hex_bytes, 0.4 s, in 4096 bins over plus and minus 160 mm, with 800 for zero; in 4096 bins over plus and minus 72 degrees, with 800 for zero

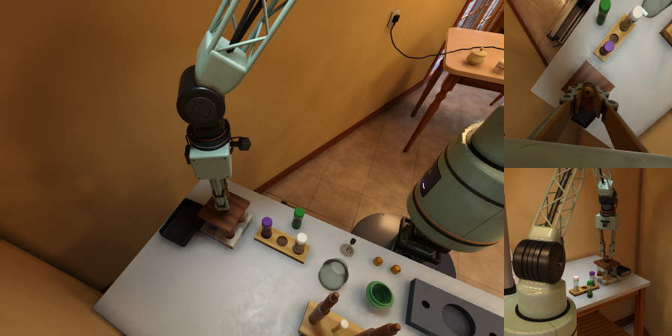R -96 598 393, 0 100 0, 6 0 -100, 29. Camera 771, -2 76 64, 100 2 0

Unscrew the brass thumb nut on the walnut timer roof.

800801800802801430FFF
